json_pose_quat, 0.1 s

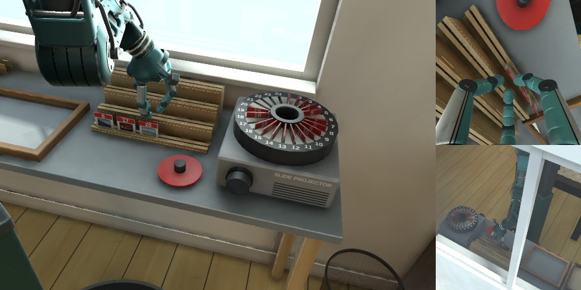R 337 185 101, 0 -1 -100, -85 53 -1, 20, tips 0 -18 152, 16 9 152, -16 9 152. Base. Camera -99 -412 591, 59 50 -63, 69 -72 7
{"arm": {"position": [0.337, 0.185, 0.101], "rotation": [0.002, 0.484, -0.875, 0.004], "gripper": 0.020, "thumb": [0.000, -0.018, 0.152], "index": [0.016, 0.009, 0.152], "middle": [-0.016, 0.009, 0.152]}, "base": [0.000, 0.000, 0.000]}

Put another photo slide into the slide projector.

{"arm": {"position": [0.333, 0.194, 0.071], "rotation": [0.001, 0.502, -0.865, 0.000], "thumb": [0.000, -0.017, 0.152], "index": [0.016, 0.010, 0.152], "middle": [-0.016, 0.009, 0.153]}}
